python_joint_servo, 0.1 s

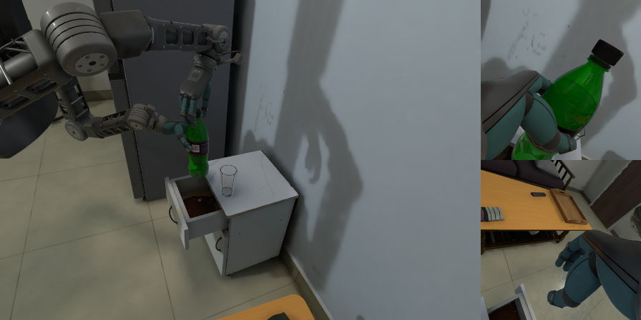R joints 123 -7 -128 57 134 -115 170, 526 -37 368, 1 1 -100, -54 -84 -1, 43, tips 15 17 124, 24 75 126, 6 76 125, -10 41 66. L joints -5 11 -25 128 -21 -54 103, 524 80 199, 64 -65 -41, -71 -71 1, 65, tips 14 -8 124, 20 -88 125, 3 -89 125, -14 -90 121. Torso joints 54. Base. Camera 546 -745 766, 13 78 -61, 99 -10 9
right.servo_j([2.149, -0.117, -2.231, 1.003, 2.343, -2.011, 2.959])
right.gripper.move(0.043)
right.move_thumb(0.015, 0.017, 0.124)
right.move_index(0.024, 0.075, 0.126)
right.move_middle(0.006, 0.076, 0.125)
right.move_ring(-0.010, 0.041, 0.066)
left.servo_j([-0.081, 0.200, -0.445, 2.236, -0.365, -0.940, 1.802])
left.gripper.move(0.065)
left.move_thumb(0.014, -0.008, 0.124)
left.move_index(0.020, -0.088, 0.125)
left.move_middle(0.003, -0.089, 0.125)
left.move_ring(-0.014, -0.090, 0.121)
torso.move(0.054)
base.move(0.000, 0.000, 0.000)

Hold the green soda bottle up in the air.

right.servo_j([2.148, -0.117, -2.232, 1.000, 2.342, -2.010, 2.957])
left.servo_j([-0.047, 0.183, -0.476, 2.208, -0.344, -0.937, 1.778])
left.gripper.move(0.051)
left.move_thumb(0.019, -0.037, 0.120)
left.move_index(0.020, -0.070, 0.124)
left.move_middle(0.004, -0.080, 0.124)
left.move_ring(-0.013, -0.084, 0.121)
base.move(0.000, 0.000, 0.035)
